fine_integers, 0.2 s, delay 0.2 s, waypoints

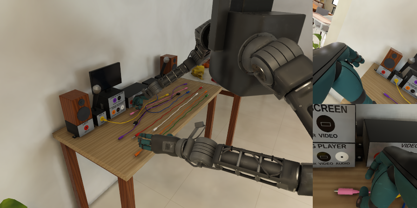R 398 -544 27, 42 20 -88, 42 -91 0, 8, tips 17 30 107, 18 64 108, 6 43 74, -10 40 66. L 348 100 247, 9 -89 -44, -99 -2 -15, 96, tips 15 12 123, 21 -106 124, 4 -106 125, -13 -107 122. Base. Camera 447 744 726, -14 -88 -46, -99 16 -1
39800,-54396,2687,-28824,-6305,-7113,843,1713,3026,10687,1757,6408,10780,581,4330,7409,-1008,4004,6603,34793,10009,24674,15177,-16378,11029,9600,1507,1198,12309,2110,-10567,12423,398,-10621,12529,-1253,-10690,12154,0,0,0

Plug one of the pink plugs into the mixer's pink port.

39864,-54343,2240,-28196,-7867,-6954,903,1734,2997,10617,1798,6351,10816,568,4337,7426,-1006,4003,6611,34761,9984,24701,15174,-16371,11029,9600,1504,1197,12309,2111,-10564,12424,396,-10617,12530,-1255,-10689,12154,7,-2,-2
